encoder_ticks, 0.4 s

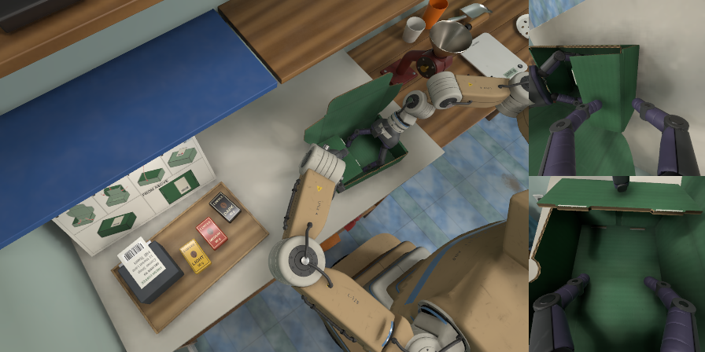R joints 92 24 -87 85 -56 12 161, 471 -34 867, 8 62 -78, 99 -13 0, 80, tips 0 -49 146, 0 48 146. L joints 111 24 -98 86 -60 21 66, 484 79 936, 13 -48 -87, 11 88 -47, 43, tips 0 31 146, 0 -30 146. Torso joints 397. Base. Camera 249 485 1874, 31 -22 -93, -57 -82 0
3090,2326,1056,3013,1414,2187,3879,80,0,-49,146,0,48,146,3305,2324,938,3022,1366,2285,2798,43,0,31,146,0,-30,146,397,0,0,2048

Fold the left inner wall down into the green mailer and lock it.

3082,2321,1049,3007,1415,2181,3875,76,0,-44,146,0,48,148,3311,2210,887,2939,1319,2288,2785,47,0,30,146,0,-33,147,396,0,0,2048
